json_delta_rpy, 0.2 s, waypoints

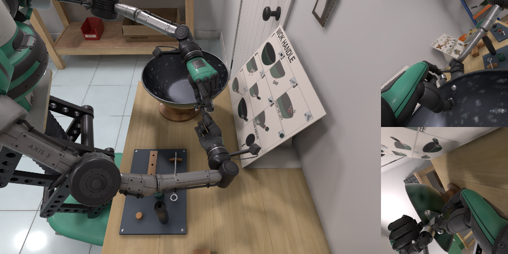R 520 -142 111, -20 84 51, 33 55 -77, 4, tips 16 34 124, 16 61 126, 6 44 74, -10 40 66, -22 39 59. L 517 -145 147, 4 -49 -87, -8 87 -49, 41, tips 15 -13 125, 14 -91 126, 6 -45 63, -10 -43 56, -22 -42 51. Base. Camera 341 -603 646, 17 60 -78, 96 -29 -1

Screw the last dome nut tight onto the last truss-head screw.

{"right": {"position": {"x": 0.0, "y": -0.1, "z": 0.0}, "rotation": {"roll": 0.0, "pitch": 0.1, "yaw": 0.0}, "grip": 0.08, "thumb": {"thumb_x": -1.3, "thumb_y": -4.0, "thumb_z": 0.4}, "index": {"index_x": -0.2, "index_y": -0.2, "index_z": -0.1}, "middle": {"middle_x": -0.1, "middle_y": 0.1, "middle_z": -0.2}, "ring": {"ring_x": 0.0, "ring_y": 0.0, "ring_z": 0.1}, "little": {"little_x": 0.1, "little_y": 0.1, "little_z": -0.1}}, "left": {"position": {"x": -1.1, "y": -0.2, "z": -2.2}, "rotation": {"roll": -0.7, "pitch": -0.1, "yaw": -0.2}, "grip": 0.27, "thumb": {"thumb_x": 2.1, "thumb_y": -13.6, "thumb_z": -1.2}, "index": {"index_x": 1.4, "index_y": 15.7, "index_z": 0.8}, "middle": {"middle_x": 0.0, "middle_y": 0.7, "middle_z": 0.2}, "ring": {"ring_x": -0.2, "ring_y": -0.3, "ring_z": -0.4}, "little": {"little_x": 0.7, "little_y": 0.9, "little_z": 0.3}}}
